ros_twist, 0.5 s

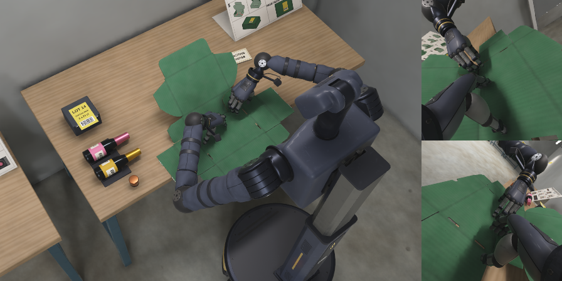R 494 -101 816, -1 5 -100, -14 99 5, 60, tips 15 9 124, 21 84 125, 4 84 125, -13 84 122, -27 84 111. L 468 63 795, 1 -3 -100, -18 98 -3, 96, tips 15 13 123, 21 -106 124, 4 -107 125, -13 -107 121, -28 -105 102. Base. Camera -336 769 2502, 39 -34 -86, -60 -80 4

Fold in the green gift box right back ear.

right_twist: {linear: {x: -0.027, y: -0.021, z: 0.015}, angular: {x: -0.02, y: 0.00, z: -0.08}}
right_gripper: {position: 0.060}
right_thumb: {thumb_x: 0.000, thumb_y: 0.000, thumb_z: 0.000}
right_index: {index_x: 0.000, index_y: 0.000, index_z: 0.000}
right_middle: {middle_x: 0.000, middle_y: 0.000, middle_z: 0.000}
right_ring: {ring_x: 0.000, ring_y: 0.001, ring_z: -0.002}
right_little: {little_x: -0.001, little_y: 0.002, little_z: 0.000}
left_twist: {linear: {x: 0.000, y: 0.000, z: 0.000}, angular: {x: 0.00, y: 0.00, z: 0.00}}
left_gripper: {position: 0.096}
left_thumb: {thumb_x: 0.000, thumb_y: 0.000, thumb_z: 0.000}
left_index: {index_x: 0.000, index_y: 0.000, index_z: 0.000}
left_middle: {middle_x: 0.000, middle_y: 0.000, middle_z: 0.000}
left_ring: {ring_x: 0.000, ring_y: 0.000, ring_z: 0.000}
left_little: {little_x: 0.000, little_y: 0.000, little_z: 0.000}
cmd_vel: {linear: {x: 0.000, y: 0.000}, angular: {z: 0.000}}
